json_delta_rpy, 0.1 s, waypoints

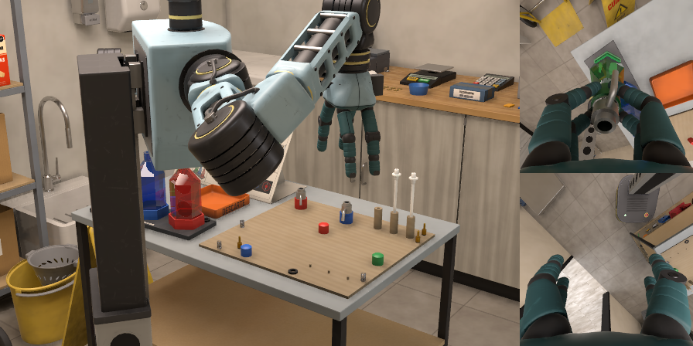R 241 -339 485, 0 0 -100, 0 100 0, 112, tips 19 -66 131, 19 66 131, -19 66 131, -19 -66 131. L -63 744 235, -2 -1 -100, 99 15 -2, 8, tips 21 9 129, 19 -14 130, -19 -12 129, -19 12 129. Base. Camera -156 -1362 839, 23 92 -33, 97 -25 -1

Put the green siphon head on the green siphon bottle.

{"right": {"position": {"x": 0.0, "y": -0.1, "z": -0.1}, "index": {"index_x": 0.0, "index_y": -0.1, "index_z": 0.0}, "middle": {"middle_x": 0.0, "middle_y": -0.1, "middle_z": 0.0}, "ring": {"ring_x": 0.0, "ring_y": 0.1, "ring_z": 0.0}}, "left": {"position": {"x": 0.1, "y": -0.2, "z": -8.5}, "rotation": {"roll": 0.5, "pitch": 0.1, "yaw": 0.0}, "grip": 0.00, "thumb": {"thumb_x": -3.1, "thumb_y": -25.6, "thumb_z": -16.1}, "index": {"index_x": 0.0, "index_y": 40.6, "index_z": -30.7}, "middle": {"middle_x": 0.0, "middle_y": 38.6, "middle_z": -29.9}, "ring": {"ring_x": 0.0, "ring_y": -38.8, "ring_z": -29.9}}, "base": {"forward": 0.2, "left": 0.6, "turn_left": 0.0}}
